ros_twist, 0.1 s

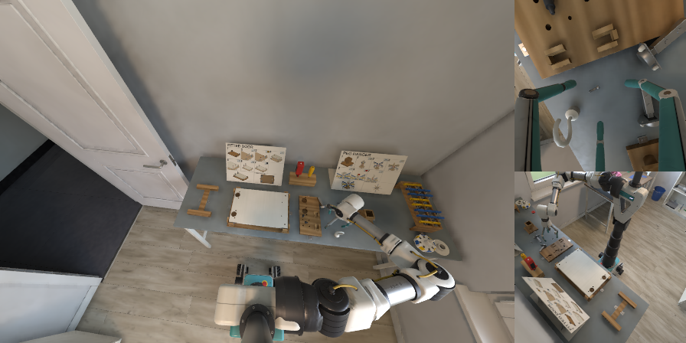R 438 -468 879, -1 0 -100, 61 -80 -1, 110, tips 0 -60 200, 53 30 200, -54 31 200. Base. Camera 48 -8 1983, 57 4 -82, 6 -100 -1

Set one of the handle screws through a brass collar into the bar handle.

twist: {linear: {x: 0.000, y: 0.000, z: -0.024}, angular: {x: 0.01, y: 0.01, z: -0.03}}
gripper: {position: 0.090}
thumb: {thumb_x: 0.000, thumb_y: 0.034, thumb_z: 0.000}
index: {index_x: -0.030, index_y: -0.015, index_z: 0.000}
middle: {middle_x: 0.034, middle_y: -0.021, middle_z: 0.000}
cmd_vel: {linear: {x: 0.000, y: 0.000}, angular: {z: 0.00}}
